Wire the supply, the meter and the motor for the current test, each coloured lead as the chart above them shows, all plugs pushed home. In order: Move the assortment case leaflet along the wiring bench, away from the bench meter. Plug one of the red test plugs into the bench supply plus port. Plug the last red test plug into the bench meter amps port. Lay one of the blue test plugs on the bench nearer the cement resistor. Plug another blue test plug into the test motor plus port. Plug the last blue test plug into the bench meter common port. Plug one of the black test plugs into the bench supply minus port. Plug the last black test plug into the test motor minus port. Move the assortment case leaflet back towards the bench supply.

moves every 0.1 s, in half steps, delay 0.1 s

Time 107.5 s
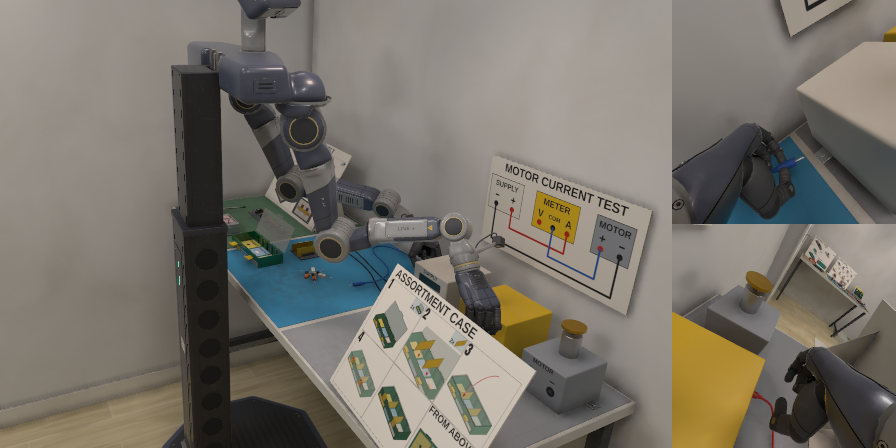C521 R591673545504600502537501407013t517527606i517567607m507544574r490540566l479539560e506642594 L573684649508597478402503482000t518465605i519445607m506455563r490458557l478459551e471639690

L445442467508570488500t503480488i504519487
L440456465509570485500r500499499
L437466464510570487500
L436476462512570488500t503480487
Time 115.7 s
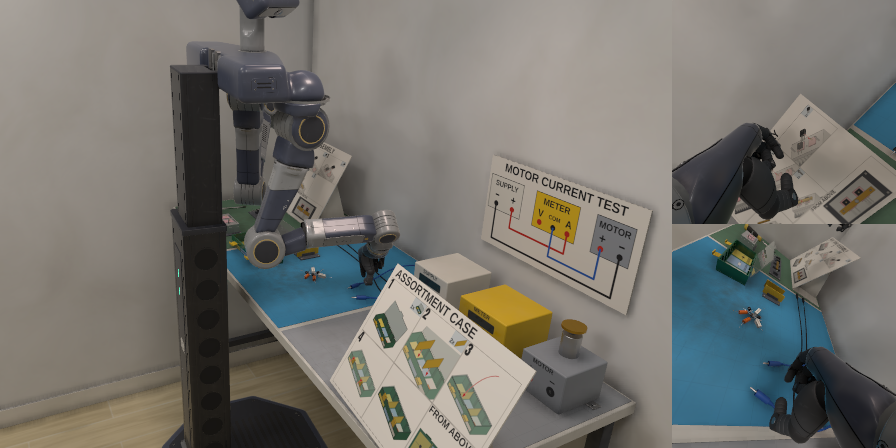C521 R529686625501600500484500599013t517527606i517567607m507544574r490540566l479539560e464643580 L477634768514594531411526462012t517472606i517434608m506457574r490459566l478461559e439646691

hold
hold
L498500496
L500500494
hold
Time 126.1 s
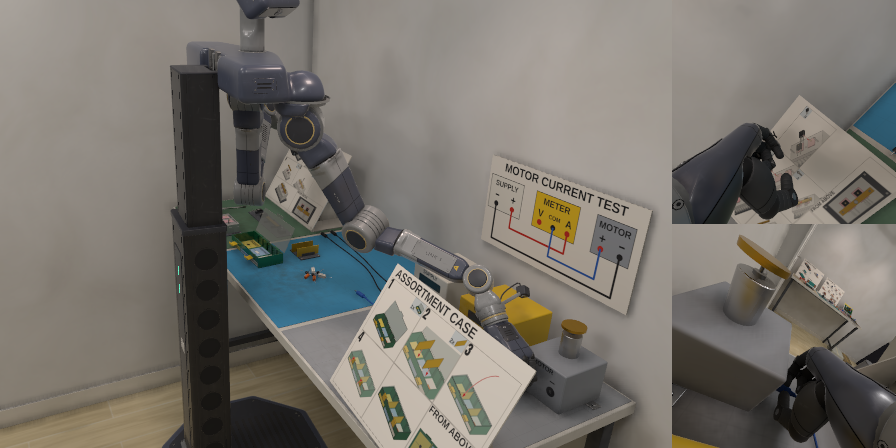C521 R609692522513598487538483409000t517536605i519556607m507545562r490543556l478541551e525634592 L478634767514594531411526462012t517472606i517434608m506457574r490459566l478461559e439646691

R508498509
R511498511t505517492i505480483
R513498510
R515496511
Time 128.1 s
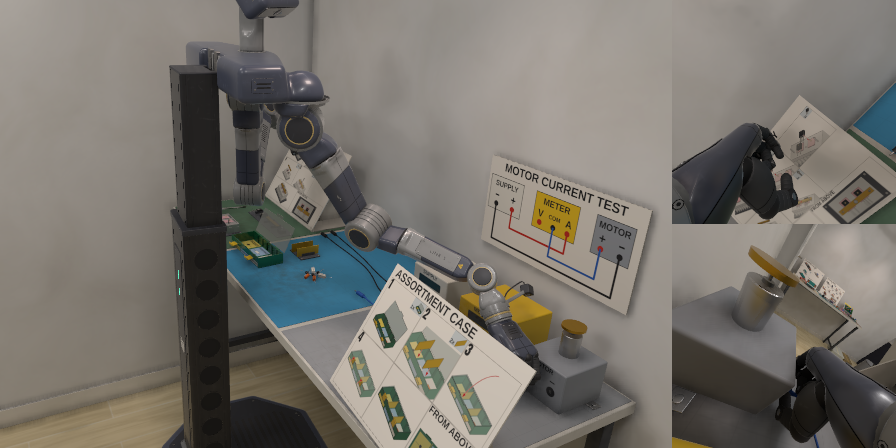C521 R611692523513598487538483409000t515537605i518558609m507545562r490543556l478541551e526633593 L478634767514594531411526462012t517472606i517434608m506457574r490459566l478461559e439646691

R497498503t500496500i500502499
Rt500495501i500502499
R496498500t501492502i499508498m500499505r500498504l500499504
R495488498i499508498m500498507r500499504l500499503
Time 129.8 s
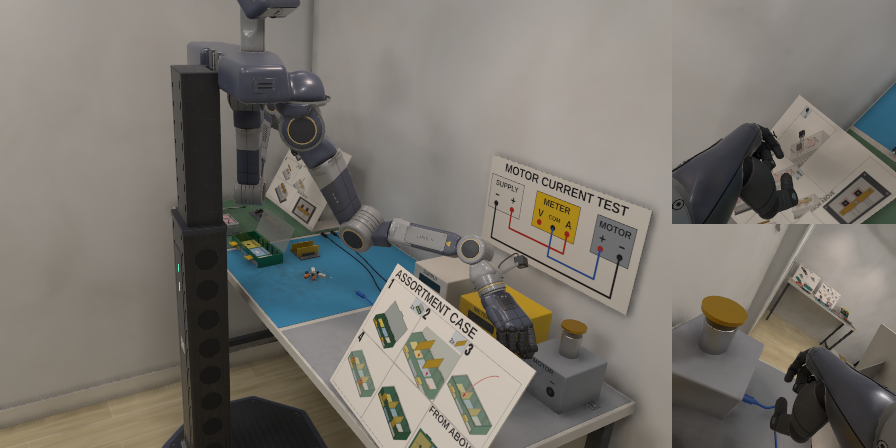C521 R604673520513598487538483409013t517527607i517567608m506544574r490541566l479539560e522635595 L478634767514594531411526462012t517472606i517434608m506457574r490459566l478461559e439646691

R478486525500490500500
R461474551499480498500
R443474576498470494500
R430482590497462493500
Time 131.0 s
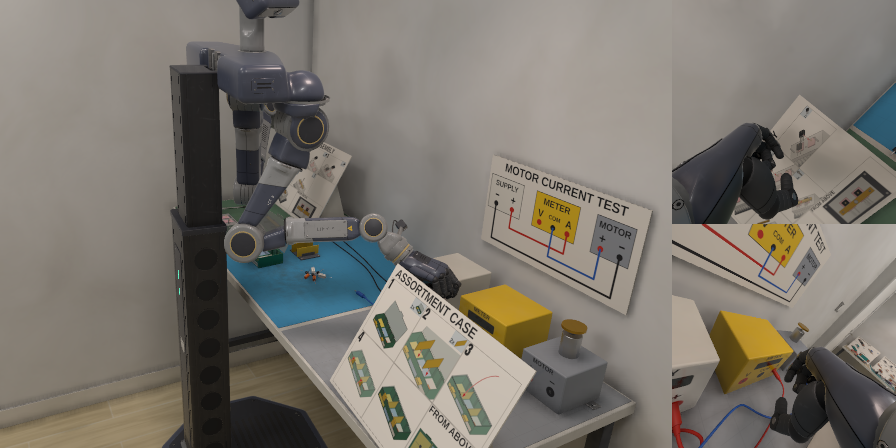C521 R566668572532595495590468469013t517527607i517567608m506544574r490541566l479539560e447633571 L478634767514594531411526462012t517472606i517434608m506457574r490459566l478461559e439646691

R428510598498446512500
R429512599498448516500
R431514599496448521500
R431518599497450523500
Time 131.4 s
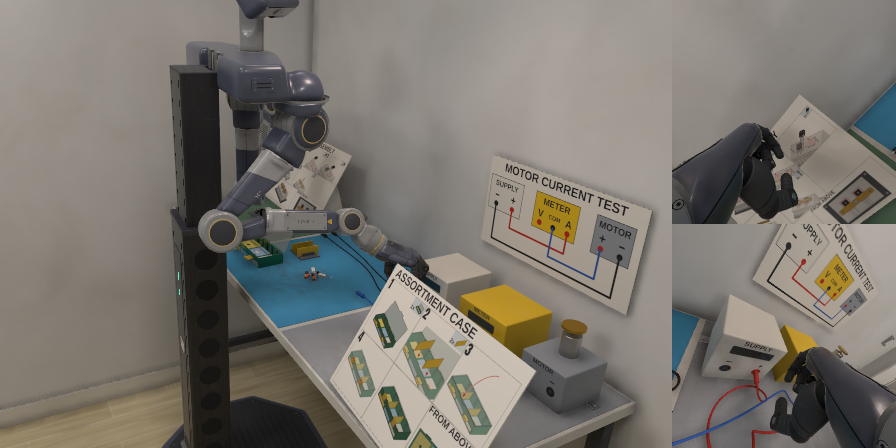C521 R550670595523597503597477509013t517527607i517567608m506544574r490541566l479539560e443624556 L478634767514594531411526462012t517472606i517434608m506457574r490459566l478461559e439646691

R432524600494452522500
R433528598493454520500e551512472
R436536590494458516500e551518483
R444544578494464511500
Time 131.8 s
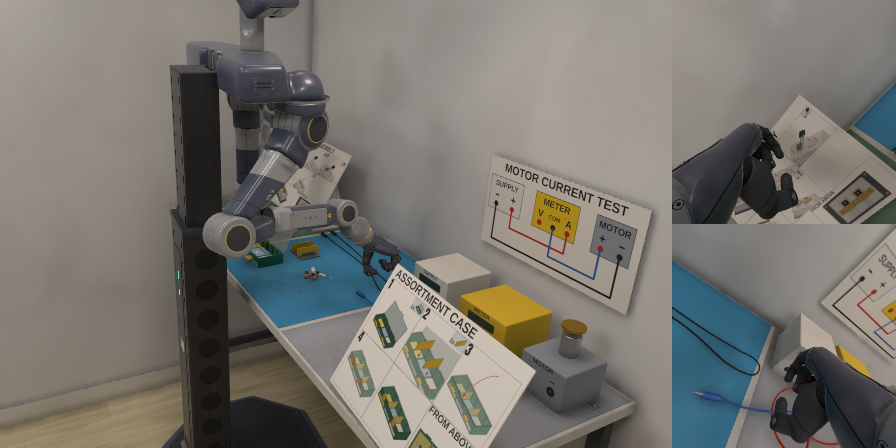C521 R535676617505600503590494544013t517527607i517567608m506544574r490541566l479539560e453626549 L478634767514594531411526462012t517472606i517434608m506457574r490459566l478461559e439646690

R460546554495474509500
R478542531498482505500
R490526513499490503500
R496508502
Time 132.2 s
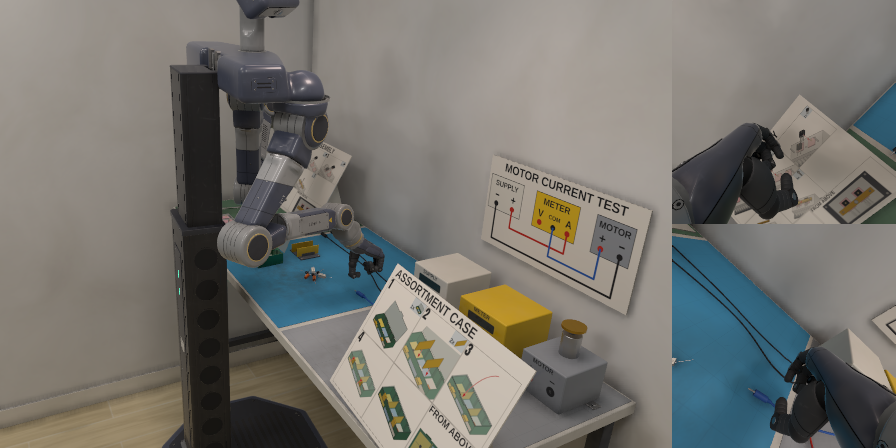C521 R527685627500600500580500560013t517527607i517567608m506544574r490541566l479539560e458629550 L478634767514594531411526462012t517472606i517434608m506457574r490459566l478461559e439646691

hold
hold
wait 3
R502500499
hold
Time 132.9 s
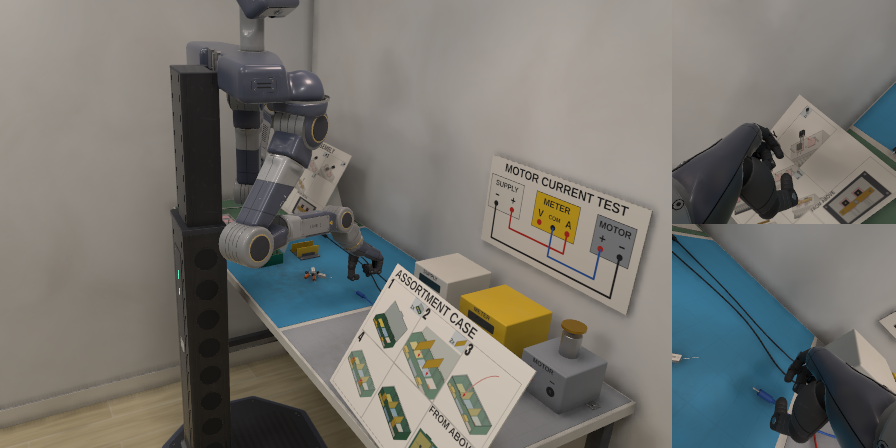C521 R527686627499600500580500560013t517527607i517567608m506544574r490541566l479539560e458629550 L478634767514594531411526462012t517472606i517434608m506457574r490459566l478461559e439646691

hold
hold
R499520498500502500500
R499542498
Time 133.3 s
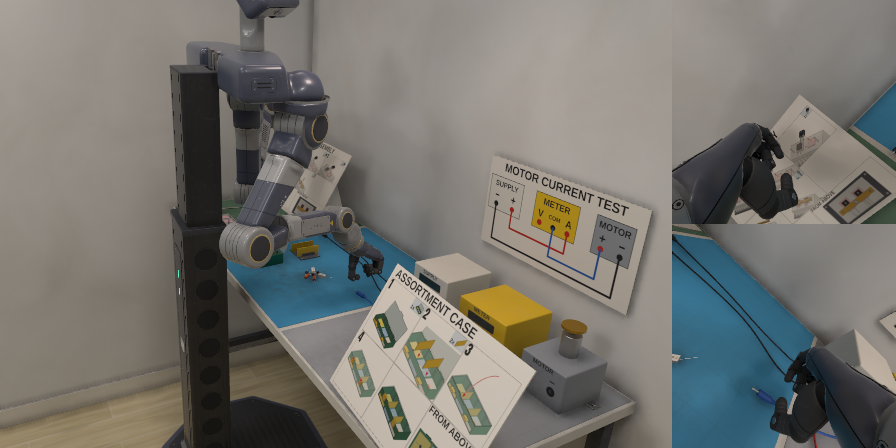C521 R528688627499600500580501559013t517527607i517567608m506544574r490541566l479539560e458630551 L478634767514594531411526462012t517472606i517434608m506457574r490459566l478461559e439646691

R499548498501504497500
R499542498
R499532498500502500500
R499522498
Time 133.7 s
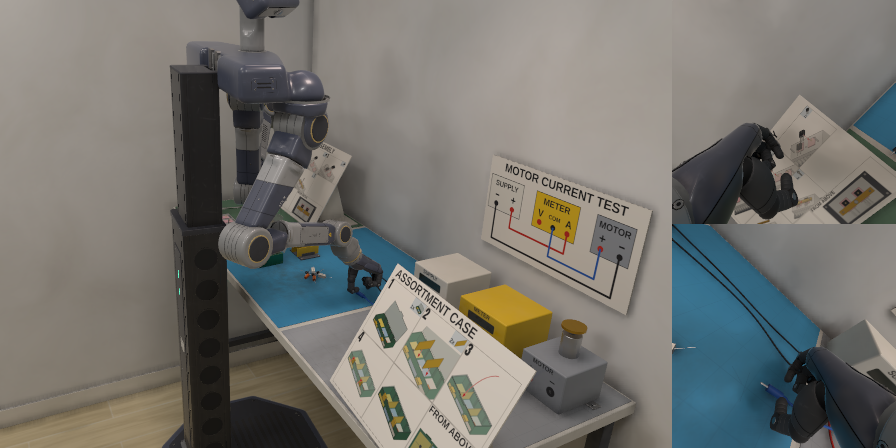C521 R528697627500600500582500558013t517527607i517567608m506544574r490541566l479539560e457631552 L478634767514594531411526462012t517472606i517434608m506457574r490459566l478461559e439646691

R499516498
R499514498
R499512498
R499508498
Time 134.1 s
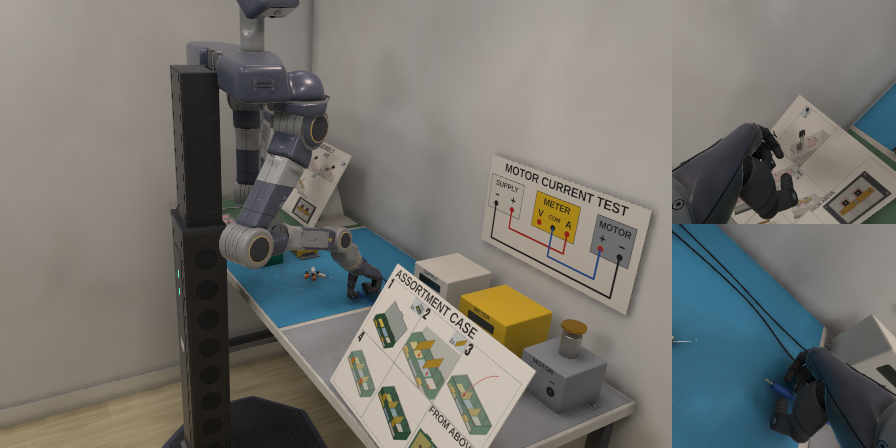C521 R528701627500600500582500558013t517527607i517567608m506544574r490541566l479539560e458631553 L478634767514594531411526462012t517472606i517434608m506457574r490459566l478461559e439646691

R500504500
hold
R497502499
hold
Rt501504500i501496500
Rt501505500
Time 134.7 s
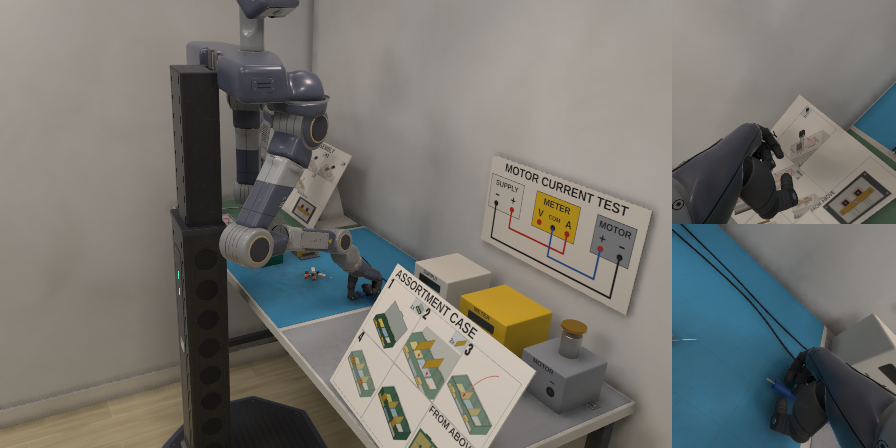C521 R528701627500600500582500558011t517528607i518566607m506544574r490541566l479539560e458631553 L478634767514594531411526462012t517472606i517434608m506457574r490459566l478461559e439646691

Ri500495500
Ri500496501
Ri500496501
Rt500502500i501495500
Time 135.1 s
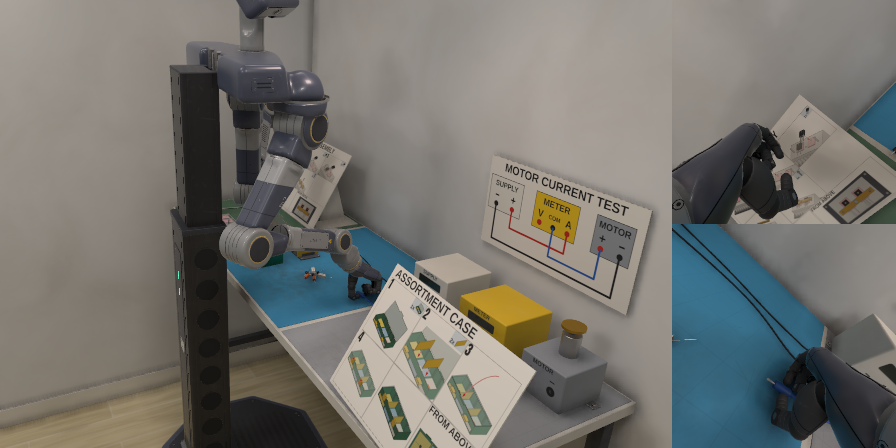C521 R528701627500600500582500558004t518533606i518560608m506544574r490541566l479539560e458631553 L478634767514594531411526462012t517472606i517434608m506457574r490459566l478461559e439646691

Rt500503500i501495500
Rt500503500i501495500
Rt500503498i500497498l500500499
Rt501511493i502490493m500500497r500500498l501500498
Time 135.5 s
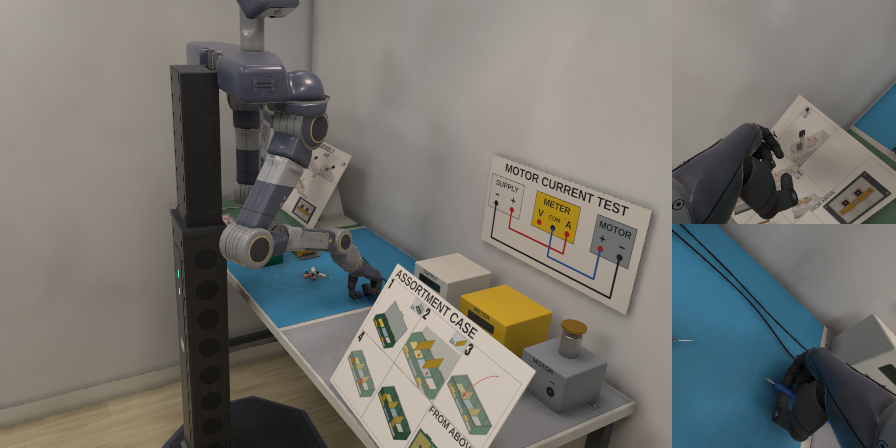C521 R528701627500600500582500558001t518534607i519557608m506544574r490541566l478539560e458631553 L478634767514594531411526462012t517472606i517434608m506457574r490459566l478461559e439646691

Rt502518488i503483488r500500497l501500497
Rt503519488i504482488m500500497r500500497
Rt503519489i503481488m500500497r500500497l501500497
Rm500500497r500500497
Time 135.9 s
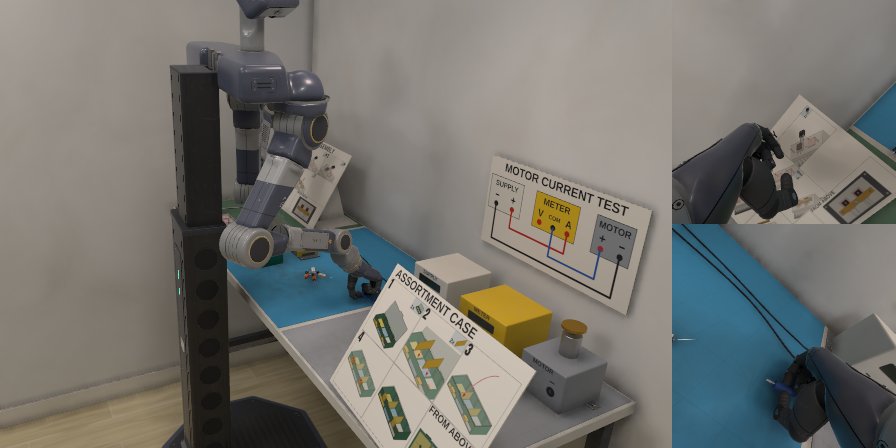C521 R528701627500600500582500558000t518537604i519556607m506544570r490540562l479539556e458631553 L478634767514594531411526462012t517472606i517434608m506457574r490459566l478461559e439646691

Rm500500497l501501498
Rm500500497r500500497l500500498
hold
R500496496m500500497r500501497l500500498
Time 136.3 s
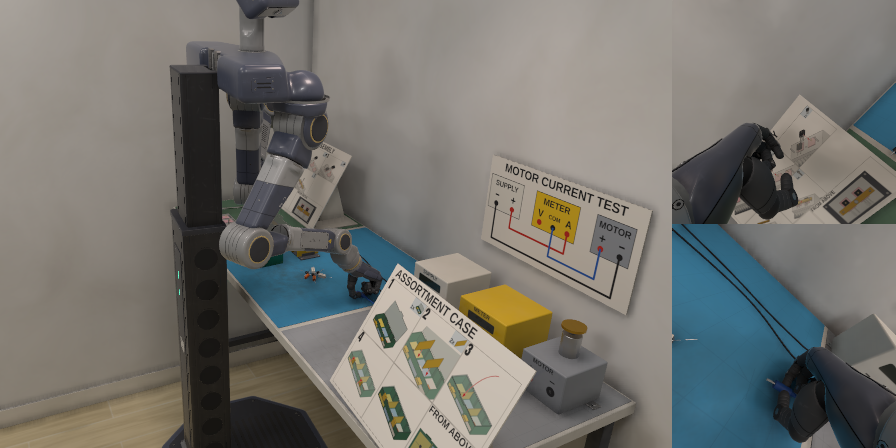C521 R528701627500600500582500558000t518537605i519556607m506544566r490540559l479539554e457631553 L478634767514594531411526462012t517472606i517434608m506457574r490459566l478461559e439646691

R502466490
R510432483500506500500i504481486m500500497l500501499
R522416458500522500500e480484489
R533416434502540499500m500501499r499501499l500501499e468482501
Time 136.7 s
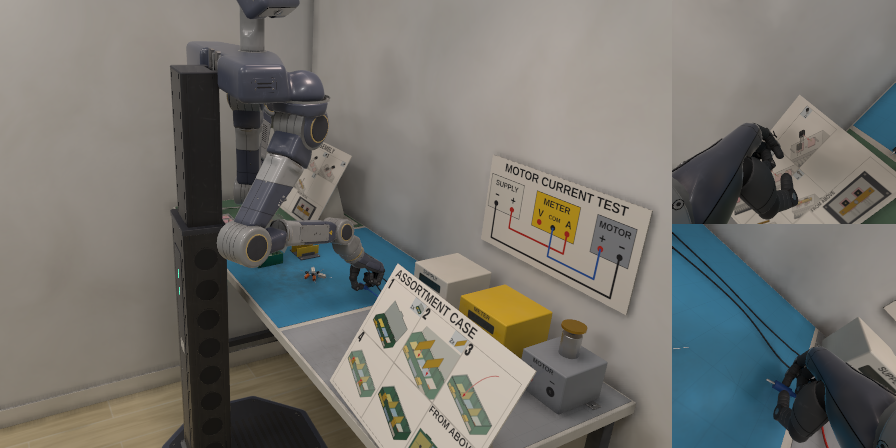C521 R530689622500600500586500551000t518537605i519556607m506544563r490541557l479540552e455629551 L478634767514594531411526462012t517472606i517434608m506457574r490459566l478461559e439646691

R545428416503552501500e461490516
R551444405501558502500e468502533
R554460397500562500500i504481486r500501499l500501499e479514543
R557472393500566500500e492524553
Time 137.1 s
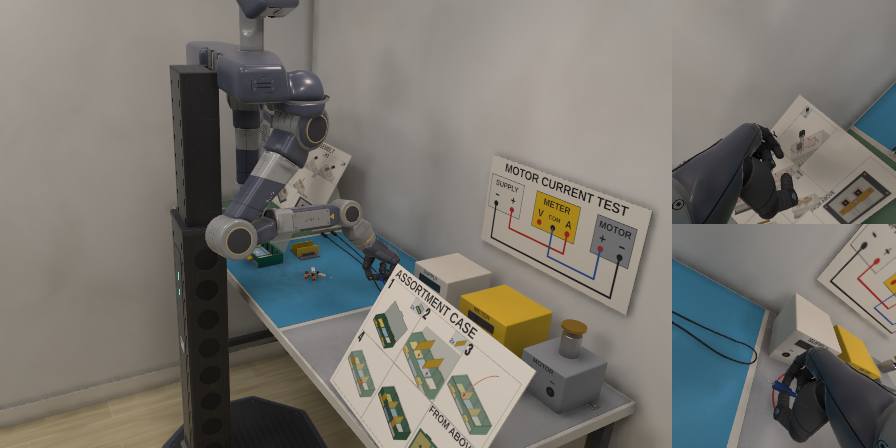C521 R541675601500600502600500510000t518537605i519556607m506545563r490542556l478541551e448628557 L478634767514594531411526462012t517472606i517434608m506457574r490459566l478461559e439646691

R558484391502568499500e511534563
R560492390502570499500e529544568
R558502391500568500500
R558512391500568500500
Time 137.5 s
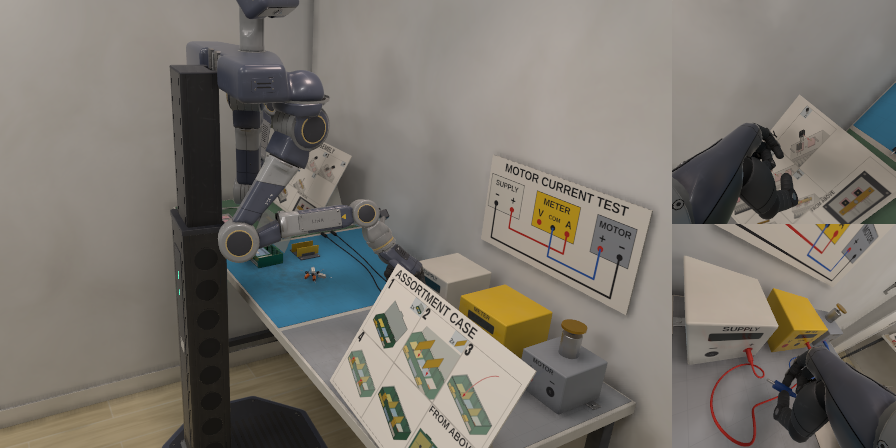C521 R554673577501600503591500458000t517537605i519556607m506545563r490543556l478541551e454637572 L478634767514594531411526462012t517472606i517434608m506457574r490459566l478461559e439646691

R557524393500566500500
R556536396499562498500
R548552408499556498500
R540562425499550498500
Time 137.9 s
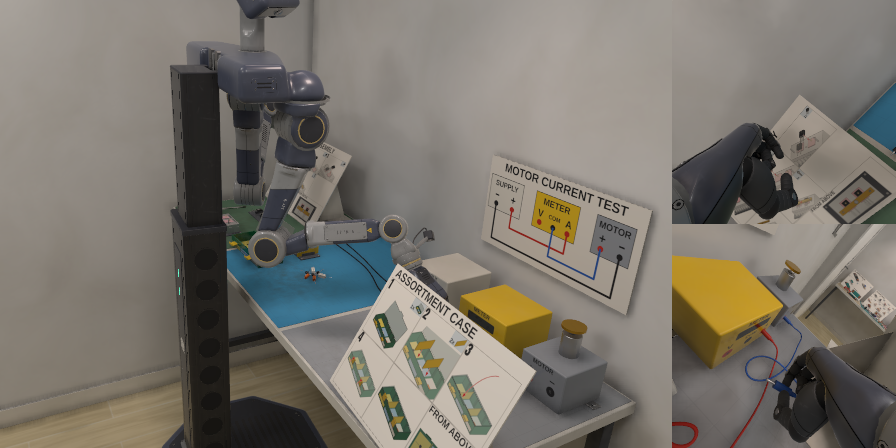C521 R566681555503600503561501421000t517537605i519556607m506545563r490543556l478541551e472645587 L478634767514594531411526462012t517472606i517434608m506457574r490459566l478461559e439646691

R525562452499538498500
R512554477497524499500
R506532493497512499500
R502510499
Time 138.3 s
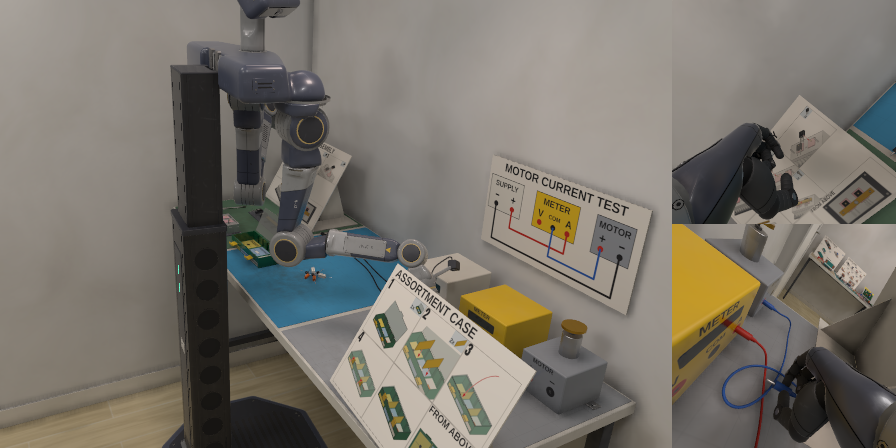C521 R570692548504600502543501410000t518537605i519556607m506545563r490543556l478541551e480646591 L478634767514594531411526462012t517472606i517434608m506457574r490459566l478461559e439646691

hold
hold
Rt503518490
hold
R498502501
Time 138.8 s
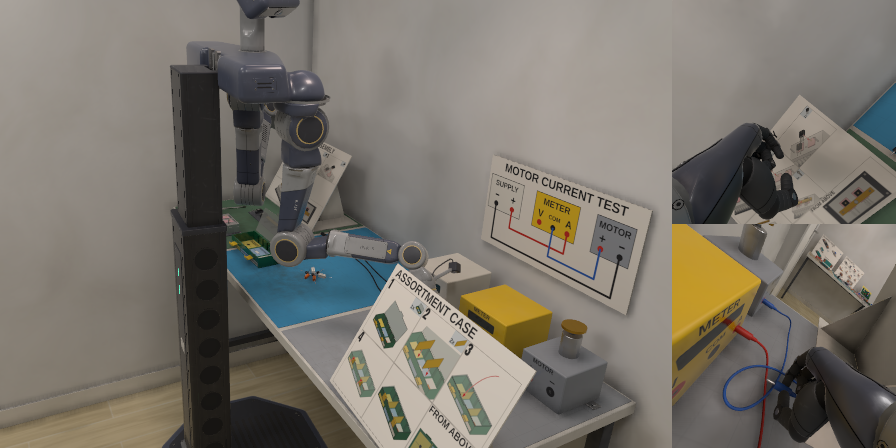C521 R570693548504600502543500410000t518537605i519556607m506545563r490543556l478541551e480646591 L478634767514594531411526462012t517472606i517434608m506457574r490459566l478461559e439646691

hold
hold
hold
R521498513
R543496525
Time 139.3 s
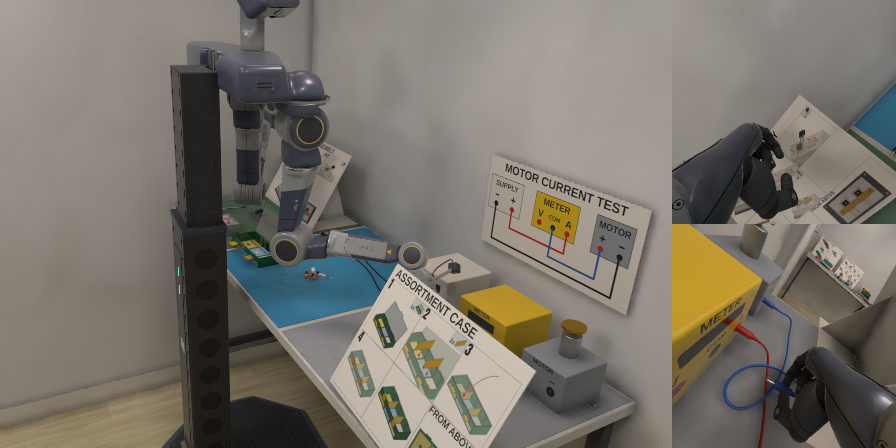C521 R571693548504600502543500410000t518537605i519556607m506545563r490543556l478541551e482646592 L478634767514594531411526462012t517472606i517434608m506457574r490459566l478461559e439646691

R552496530
R548498527500502500500
R537498521
R524498516
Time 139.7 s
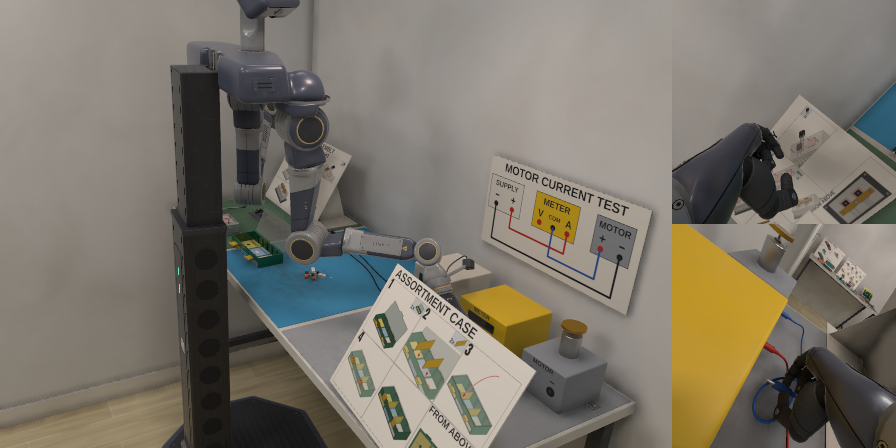C521 R582693555504600502543500410000t518537605i519556607m506545563r490543556l478541551e492645597 L478634767514594531411526462012t517472606i517434608m506457574r490459566l478461559e439646691

R515498511
R512498508i505481485
hold
R502500499
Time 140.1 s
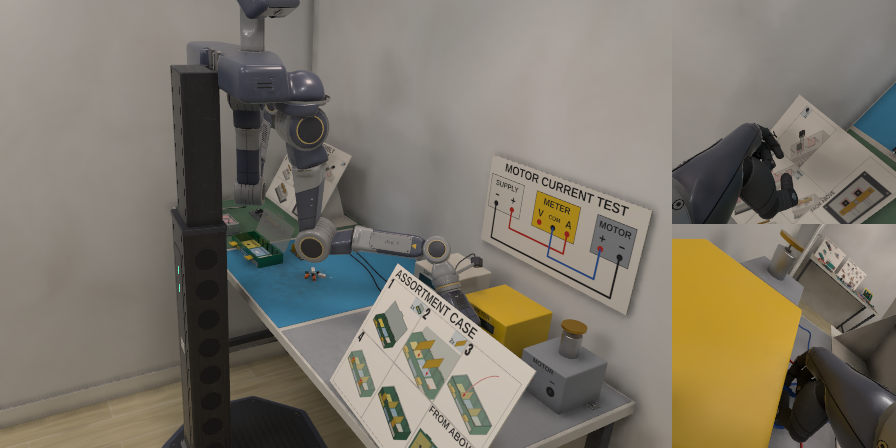C521 R586692557504600502543500410000t518537605i519556607m506545563r490543556l478541551e495645598 L478634767514594531411526462012t517472606i517434608m506457574r490459566l478461559e439646691

hold
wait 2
R498498501
hold
R503498503
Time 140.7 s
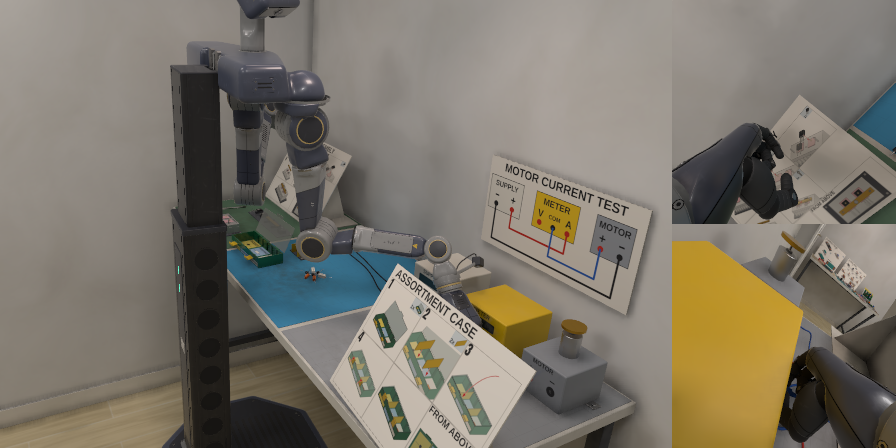C521 R586692557504600502543500410000t518537605i519556607m506545563r490543556l478541551e495645598 L478634767514594531411526462012t517472606i517434608m506457574r490459566l478461559e439646691

R506500504t504518491
R505500502
R503498501
R503498501
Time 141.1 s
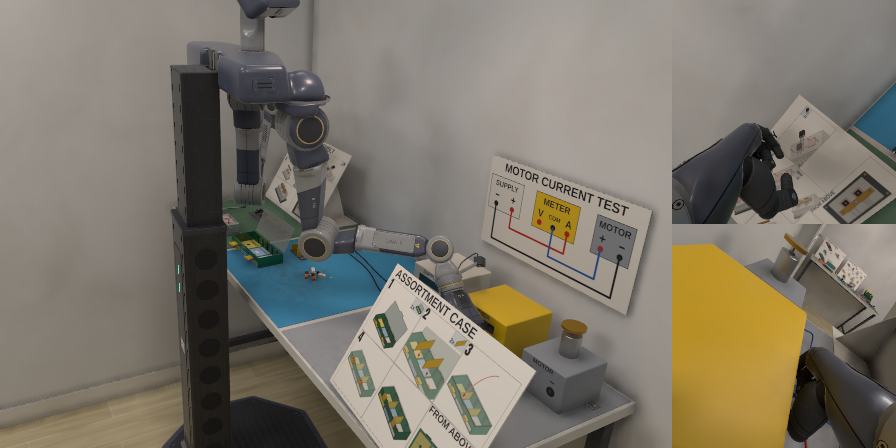C521 R587692558504600502543500410000t518536605i519556607m506545563r490543556l478541551e496644598 L478634767514594531411526462012t517472606i517434608m506457574r490459566l478461559e439646691

R503498501
hold
hold
R503500501
R506500504
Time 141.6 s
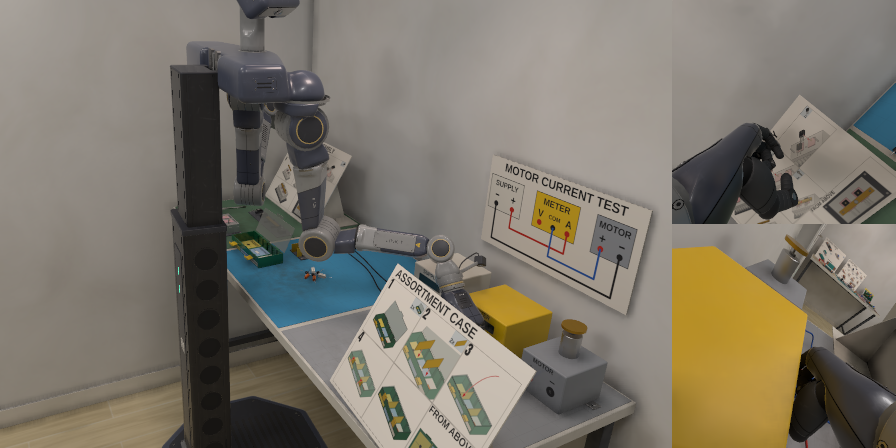C521 R588692558504600502543500410000t518536605i519556607m506545563r490543556l478541551e497644599 L478634767514594531411526462012t517472606i517434608m506457574r490459566l478461559e439646691

R509498507
R510498509
R513498510
R511498511
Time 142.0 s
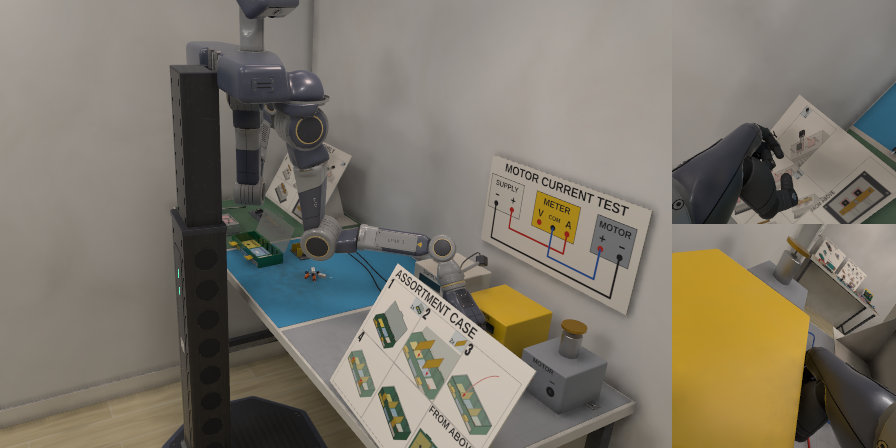C521 R589692559504600502542500409000t518536605i519556607m506545563r490543556l478541551e498644599 L478634767514594531411526462012t517472606i517434608m506457574r490459566l478461559e439646691

R511498511
R514498512i505480484
R515498511
R516496513
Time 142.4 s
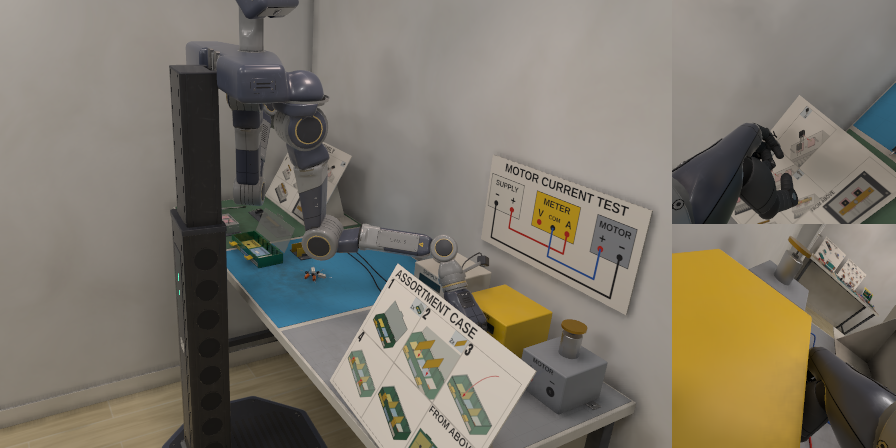C521 R589693559504600502542500409000t517537605i519556607m506545563r490543556l478541551e499644600 L478634767515594531411526463012t517472606i517434608m506457574r490459566l478461559e439646691

R517494515
hold
R513496514
R513496516
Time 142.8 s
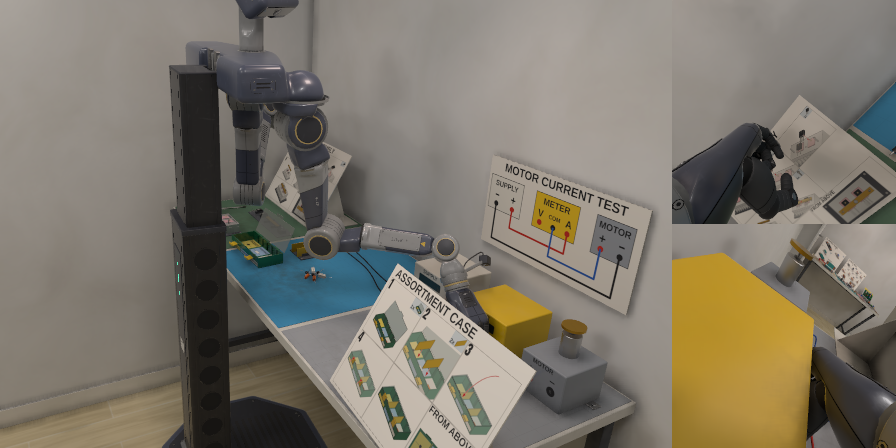C521 R590692560504600502542500409000t517537605i519556607m506545563r490543556l478541551e500643600 L478634767514594531411526462012t517472606i517434608m506457574r490459566l478461559e439646691

R516496517
Rt504519488i505481487
R518496516
hold
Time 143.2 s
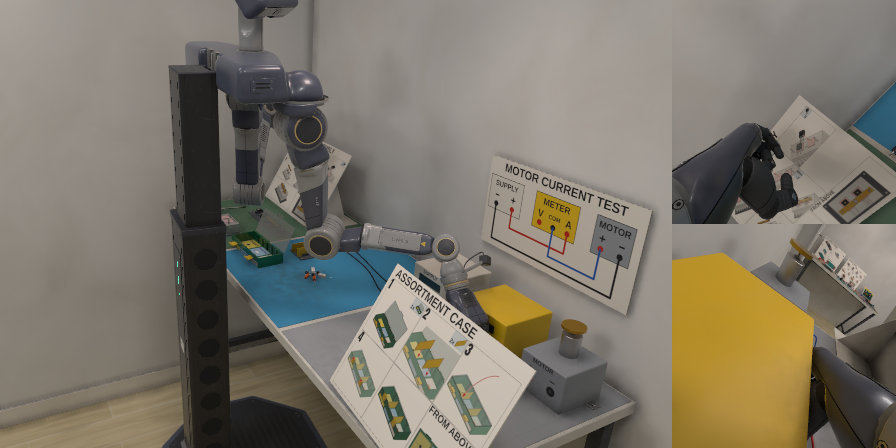C521 R590692560504600502542500409000t516537605i519557608m506545563r490543556l478541551e500643600 L477634766515594531411526462012t517472606i517434608m506457574r490459566l478461559e439646691

hold
hold
R509498511t503513492i503485491
R501496508t501504498i501495498
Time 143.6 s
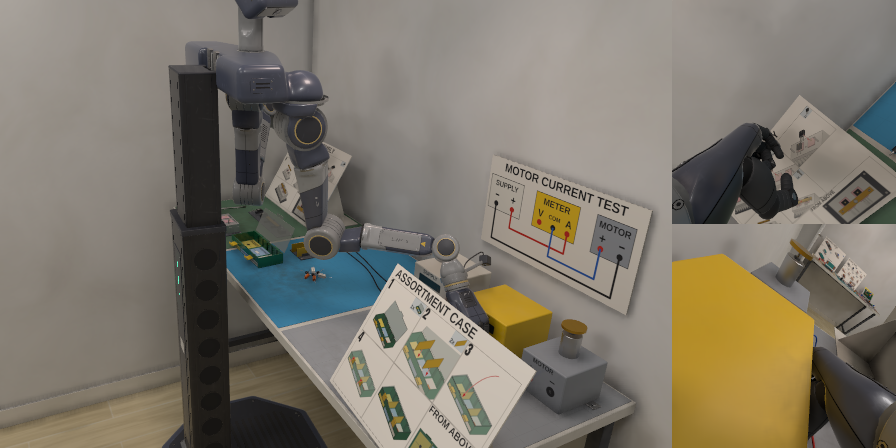C521 R591692560505600503542500409000t516537605i518557608m506545563r490543556l478541551e500643600 L477634767515594531411526462012t517472606i517434608m506457574r490459566l478461559e439646691

R500496506t500499500i500501500
R500498506t500497500i500501499
Rt500496501i500502499
R498496505t500495501i499503499m500500501
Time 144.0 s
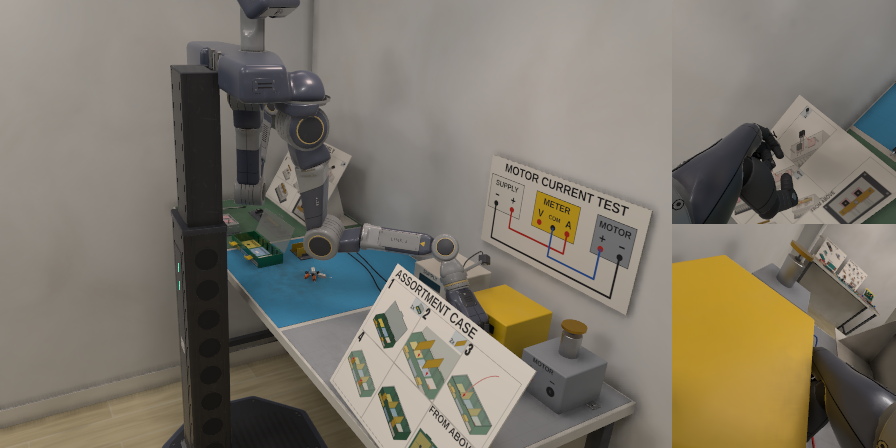C521 R591692560504600503543500410003t515535605i518560608m506545563r490543556l478541551e499644600 L478634767514594531411526462012t517472606i517434608m506457574r490459566l478461559e439646691

R497488503t501491502i499508499m500499505r500497503l500499501
R496478500t502490502i499508499m500498507r500498506l501498505
R492464497t503491502i500504500m500499507r500499505l500499504
R487452495t502495499m500500506r500500503l501499506
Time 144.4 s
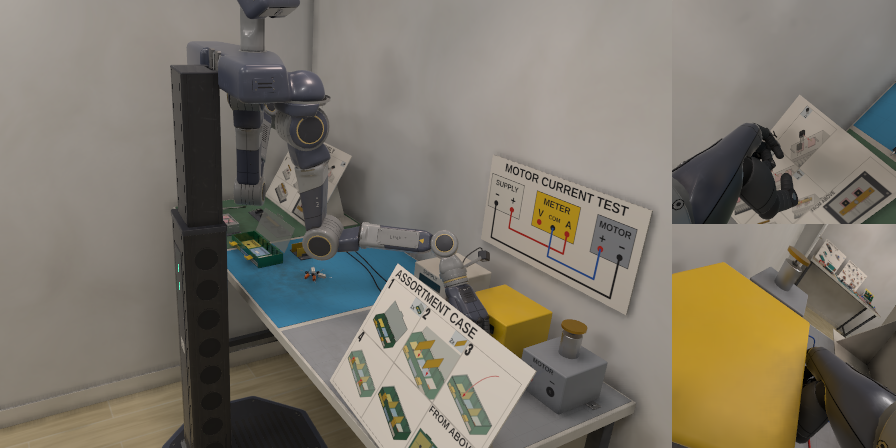C521 R590687560505600502543500410016t517524608i517568607m506543570r490540561l478540555e499644600 L478634767514594531411526462012t517472606i517434608m506457574r490459566l478461559e439646691

R480444489t501501499i500498500r500500502
R474444485t500504499r500500502l501499504
R477452486m500500501r500500502l500500502
R482464488t499503500m500500501r500500502
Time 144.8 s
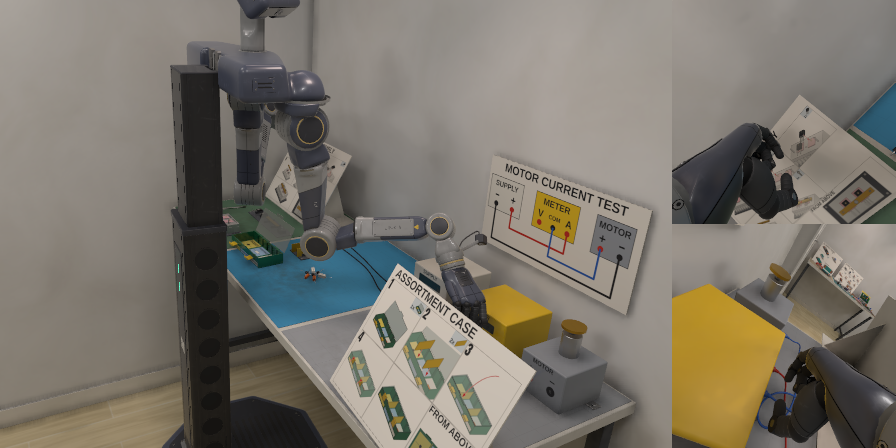C521 R585676557504600502543500410014t518526607i517567608m506543573r490540563l479539559e497644599 L478634767514594531411526462012t517472606i517434608m506457574r490459566l478461559e439646691

R489482494r500500502
R495494498t500501500r500500502
hold
hold
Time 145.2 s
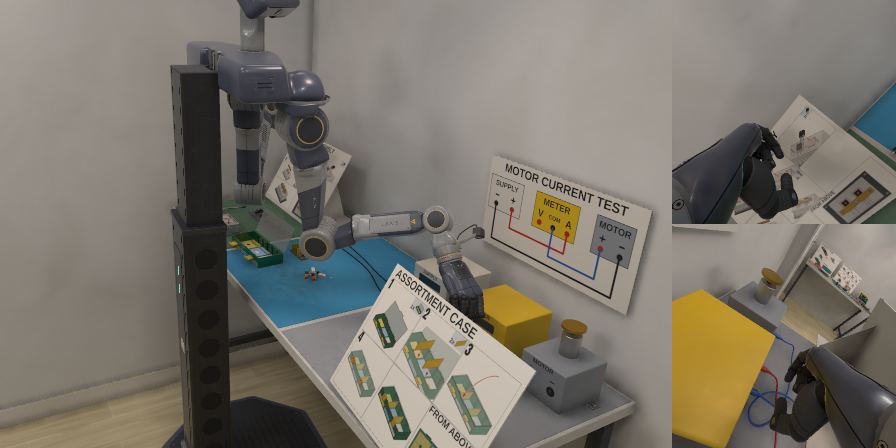C521 R584673557504600502543500410012t517527607i517567608m506543574r490540566l478539560e497644599 L478634767514594531411526462012t517472606i517434608m506457574r490459566l478461559e439646691

R497464503497488497500
R494426511493474494500
R485406532490462487500
R479402554488452481500
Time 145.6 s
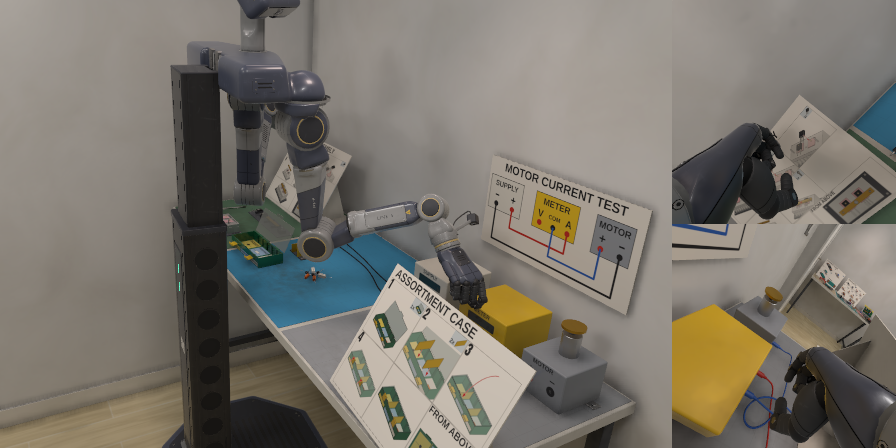C521 R583660560510600498558493419012t517527607i517567608m506543574r490540566l478539560e493645597 L478634767514594531411526462012t517472606i517434608m506457574r490459566l478461559e439646691

R474412576487446479500
R468428594486442478500
R466444604489440479500
R465456608490440482500
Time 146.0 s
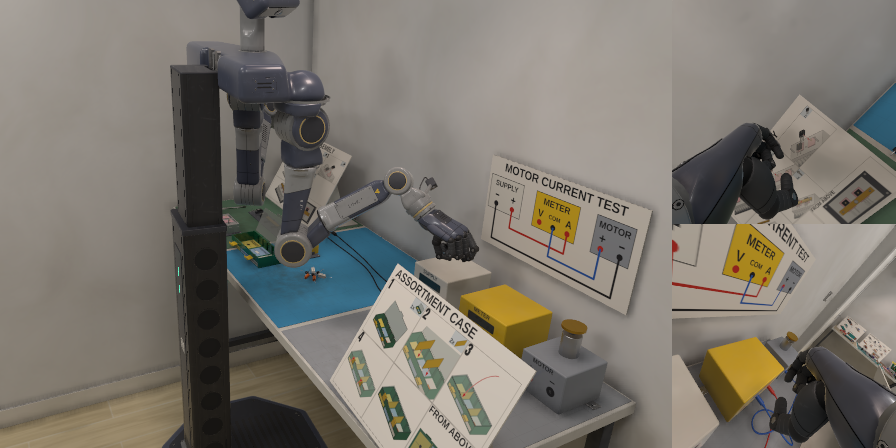C521 R577643580527596496584474452012t517527607i517567608m506543574r490540566l478539560e477646588 L478634767514594531411526462012t517472606i517434608m506457574r490459566l478461559e439646691

R465468612493438490500
R465478617496438495500
R465484617496440500500
R467490616497442503500
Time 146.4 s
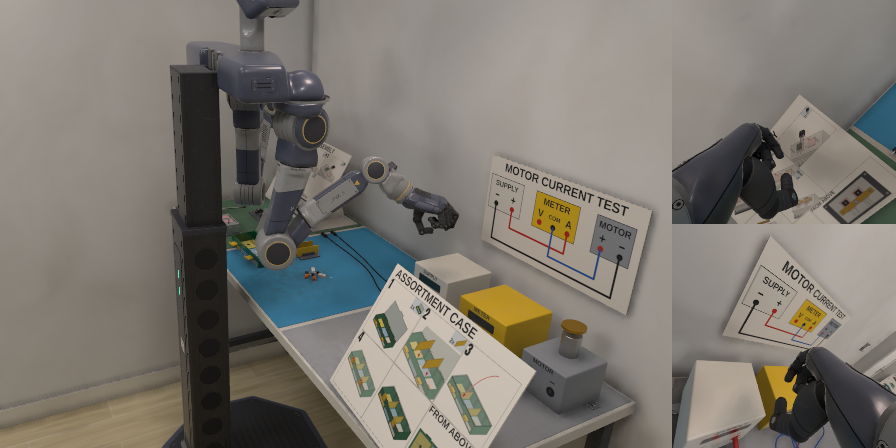C521 R570637606532595505595468497012t517527607i517567608m506543574r490540566l478539560e471644581 L478634767514594531411526462012t517472606i517434608m506457574r490459566l478461559e439646691

R469494611499448503500
R470496604499456503500
R474500583501466502500
R481500558500478500500
